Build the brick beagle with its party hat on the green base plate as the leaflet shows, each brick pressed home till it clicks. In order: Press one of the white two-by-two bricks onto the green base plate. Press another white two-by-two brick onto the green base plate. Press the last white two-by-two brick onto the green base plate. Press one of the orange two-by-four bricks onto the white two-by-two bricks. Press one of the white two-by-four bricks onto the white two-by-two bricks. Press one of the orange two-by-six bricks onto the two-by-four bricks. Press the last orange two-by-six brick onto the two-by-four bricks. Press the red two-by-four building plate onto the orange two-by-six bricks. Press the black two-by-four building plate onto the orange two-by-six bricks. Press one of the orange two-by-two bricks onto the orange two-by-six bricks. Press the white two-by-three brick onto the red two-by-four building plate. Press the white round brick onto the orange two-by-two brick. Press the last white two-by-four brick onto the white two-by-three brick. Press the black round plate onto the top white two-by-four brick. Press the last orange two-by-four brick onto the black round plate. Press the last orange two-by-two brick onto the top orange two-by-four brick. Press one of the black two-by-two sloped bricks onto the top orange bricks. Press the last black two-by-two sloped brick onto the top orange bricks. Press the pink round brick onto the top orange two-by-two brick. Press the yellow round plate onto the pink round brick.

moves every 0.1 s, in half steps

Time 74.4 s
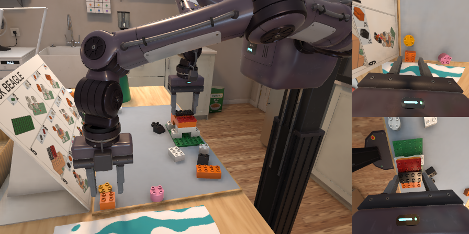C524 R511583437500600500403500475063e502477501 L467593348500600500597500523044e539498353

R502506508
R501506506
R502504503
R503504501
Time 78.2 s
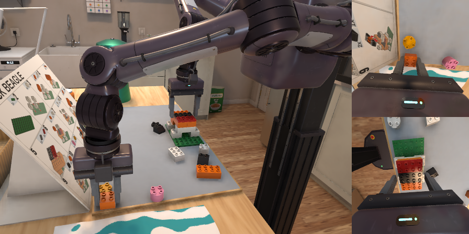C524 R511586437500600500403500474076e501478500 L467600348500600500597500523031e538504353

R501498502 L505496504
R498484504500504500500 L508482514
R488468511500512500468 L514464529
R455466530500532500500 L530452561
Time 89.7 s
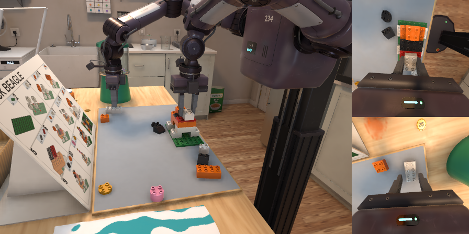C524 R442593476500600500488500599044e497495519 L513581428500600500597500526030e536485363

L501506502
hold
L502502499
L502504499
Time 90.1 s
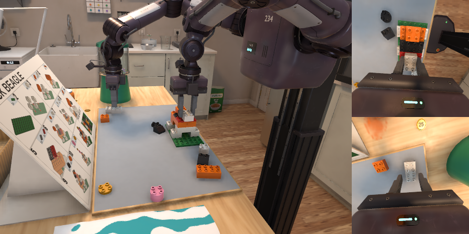C524 R442593476500600500488500599044e497495519 L513582429500600500597500526030e536485364

L503508501
L502514499
hold
hold
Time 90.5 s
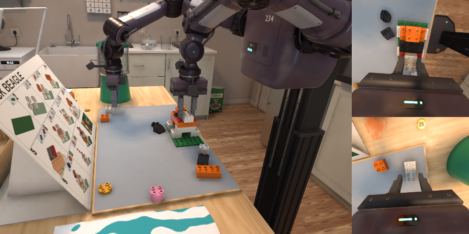C524 R442593476500600500488500599044e497495519 L513583429500600500597500526030e535486364

L502504499
L502500499500500500514
L502498499
hold
hold
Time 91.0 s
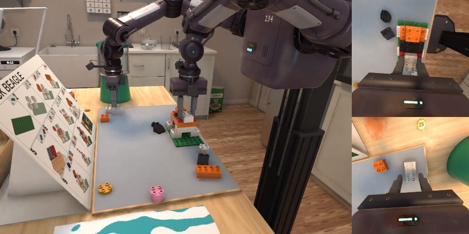C524 R442593476500600500488500599044e497495519 L512583429500600500597500526039e536486364

hold
hold
L504496500
L503484498e504486502
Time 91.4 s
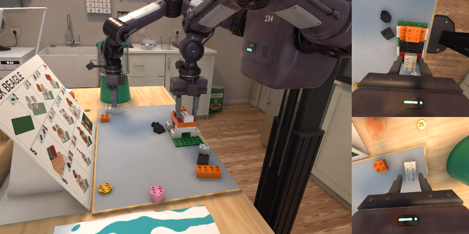C524 R442593476500600500488500599044e497495519 L513582429500600500597500526044e536486364

L506468494
L517458474500502500500
L531462453500506500500e540468457
L543502434500508500500e541486447
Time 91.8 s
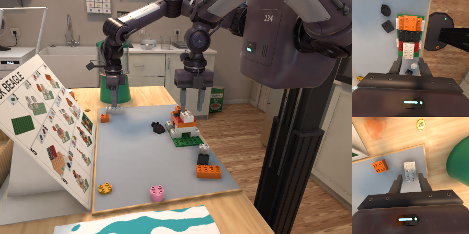C524 R442593477500600500488500599044e497495519 L517575422499600500597500523044e541479359

L548542427500510500500
L542560432500508500500
L532560447500506500500
L525552463
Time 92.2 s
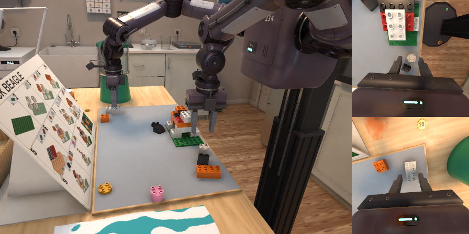C524 R442593476500600500488500599044e497495519 L525587408500600500598500518044e548485347

L520542475500504500500
L513528486
L507516492
L503508498
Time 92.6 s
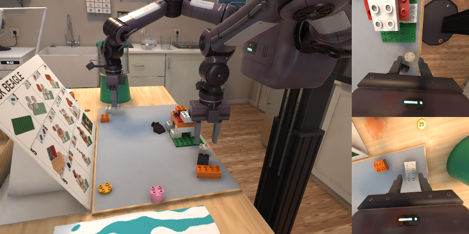C524 R442593476500600500488500599044e497494519 L527593406500600500599500516044e549489344

hold
hold
hold
L502518499500502500500e492502507
L501534497500504500500e487512510
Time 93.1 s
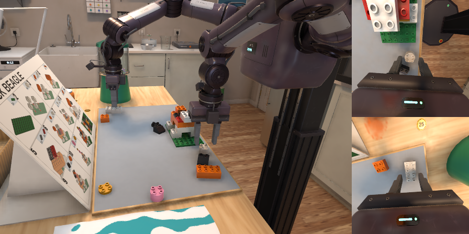C524 R442593476500600500488500599044e497495519 L527595406500600501599500516044e548489345

L501530497e487518510
L502520499500500500460e491516505
L503508501500500500460e495510503
L503502501500500500460
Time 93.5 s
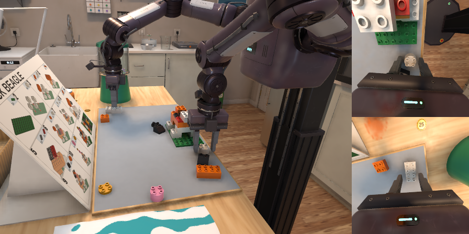C524 R442593476500600500488500599044e497494519 L527600405500600500599500515044e546492345

hold
hold
L502498499498500501462
hold
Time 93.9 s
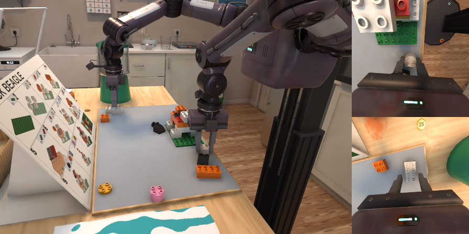C524 R442593476500600500488500599044e497494519 L527600405500600500599500515030e546492346

hold
L503496501
L503480501
L500458504
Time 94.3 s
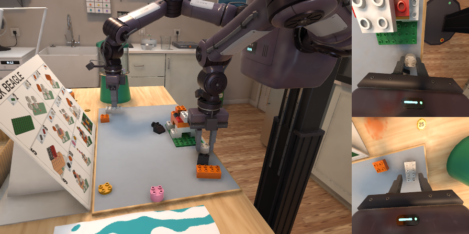C524 R442593476500600500488500599044e497494519 L527598405500600499599500515030e547491346

L496428514
L490402527500498500500e511446512
L480400550500496500500e495446532
L470414572500494500500e476456555
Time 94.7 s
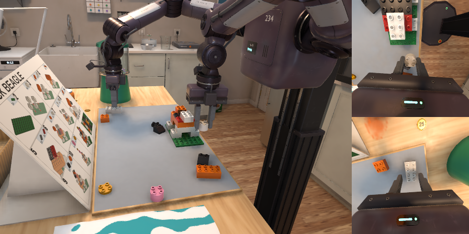C524 R442593476500600500488500599044e497495519 L524580412499600500599501516030e548481349

L460440592502492499500e457472578
L454464602502492499500e447484590
L458490600500492500500e447500592
L464508590500492500500e454512586
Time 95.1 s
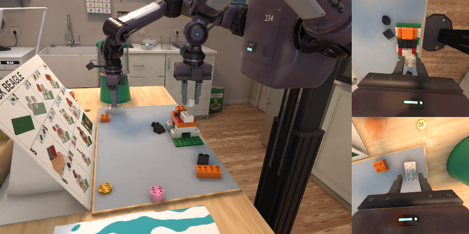C524 R442593476500600500488500599044e497494519 L515571430500600500598500521030e538477367

L472520569e465518568
L481524548501496502500e476518551
L490522527
L497516511
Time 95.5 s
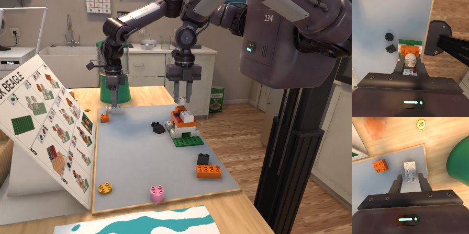C524 R442593477500600500488500599044e497494519 L509576445500600499597500525030e532480379

L501508502
hold
L503500498
hold
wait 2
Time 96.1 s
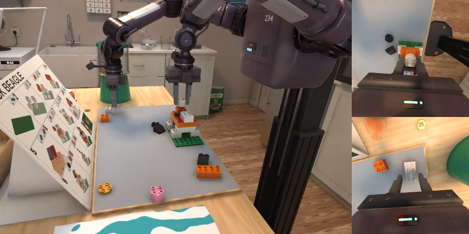C524 R442593476500600500488500599044e497494519 L509577445500600500597500525030e531481380

hold
L502498496
hold
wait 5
L503502498
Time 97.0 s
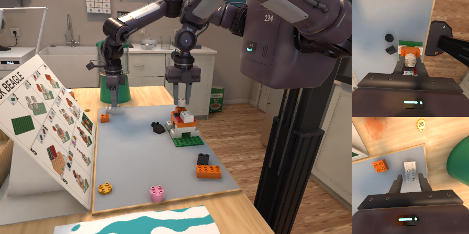C524 R442593476500600500488500599044e497494519 L508577445500600500597500525030e532481380

L502506496500498500500
L502506496
L503504498
L503502498
